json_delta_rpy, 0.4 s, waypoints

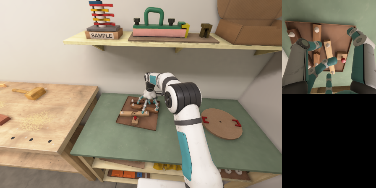R 685 177 166, -1 -1 -100, -52 86 0, 155, tips 0 -44 146, 80 -26 147, 70 96 129, -55 75 146, 13 4 122. Base. Camera 28 195 830, 76 6 -65, 8 -100 0

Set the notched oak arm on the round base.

{"arm": {"position": {"x": 66.4, "y": 15.7, "z": -68.6}, "rotation": {"roll": 0.3, "pitch": -0.8, "yaw": 11.2}, "grip": 1.00, "thumb": {"thumb_x": 0.0, "thumb_y": -0.2, "thumb_z": 0.0}, "index": {"index_x": 0.7, "index_y": -0.3, "index_z": 0.1}, "middle": {"middle_x": 3.4, "middle_y": 4.3, "middle_z": -5.6}, "ring": {"ring_x": -0.3, "ring_y": 0.2, "ring_z": -0.1}, "little": {"little_x": 0.7, "little_y": -0.1, "little_z": 0.0}}}
